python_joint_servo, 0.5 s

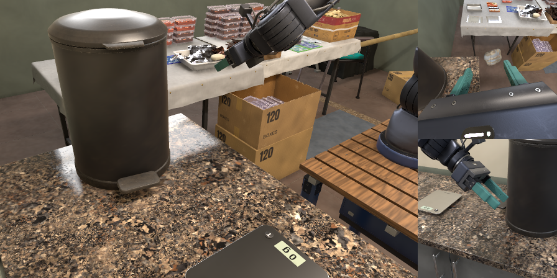R joints -72 13 1 117 -67 62 -77, 487 453 243, 81 -10 -57, 6 -97 25, 70. Camera -191 1058 537, 67 -54 -52, -61 -79 4
arm.servo_j([-1.262, 0.230, 0.022, 2.036, -1.165, 1.081, -1.346])
arm.gripper.move(0.070)

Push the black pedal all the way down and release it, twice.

arm.servo_j([-1.341, 0.292, 0.095, 2.077, -1.481, 0.871, -1.133])
arm.gripper.move(0.000)
